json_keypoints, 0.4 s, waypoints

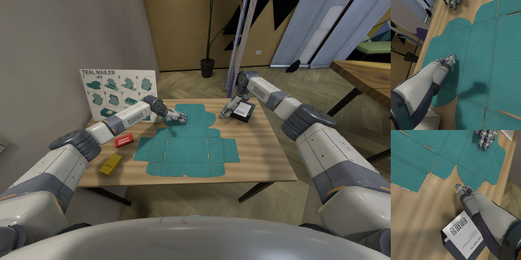R 668 -251 849, -11 -49 -86, 19 84 -50, 30, tips 55 104 74, 27 144 97, 4 153 102, -18 145 97, -40 123 85. L 636 136 785, -9 14 -99, -65 75 16, 30, tips 55 -104 75, 27 -142 99, 4 -155 100, -18 -144 98, -40 -123 85. Base. Head 0 52. Camera 122 0 1401, 62 0 -79, 0 -100 0
{"right": {"points": [681.3, -192.0, 952.2, 663.0, -272.1, 861.2, 672.3, -230.0, 836.0], "thumb": [55.4, 103.6, 74.5], "index": [26.7, 143.6, 96.5], "middle": [4.0, 153.5, 101.9], "ring": [-17.7, 145.2, 96.9], "little": [-40.0, 122.7, 85.4]}, "left": {"points": [646.7, 120.2, 903.6, 619.6, 155.1, 789.3, 651.9, 117.8, 781.2], "thumb": [55.5, -103.6, 74.7], "index": [26.6, -142.0, 99.0], "middle": [4.3, -155.0, 99.7], "ring": [-18.0, -144.4, 97.8], "little": [-40.0, -122.7, 85.4]}, "base": [0.0, 0.0, 0.000], "head": [0.001, 0.907]}

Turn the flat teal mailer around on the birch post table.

{"right": {"points": [690.8, -189.2, 928.0, 673.3, -270.4, 837.9, 682.5, -228.6, 812.3], "index": [27.3, 143.2, 97.2], "middle": [4.2, 153.0, 102.7], "ring": [-18.0, 145.2, 96.2], "little": [-40.0, 122.3, 85.0]}, "left": {"points": [648.0, 117.4, 884.4, 617.4, 154.2, 773.0, 639.3, 128.3, 763.9], "thumb": [55.5, -103.6, 74.6], "index": [27.3, -144.7, 95.0], "middle": [9.2, -126.2, 123.5], "ring": [-17.5, -145.1, 97.3], "little": [-40.1, -122.6, 85.5]}, "base": [0.0, -0.4, 0.000], "head": [0.008, 0.906]}
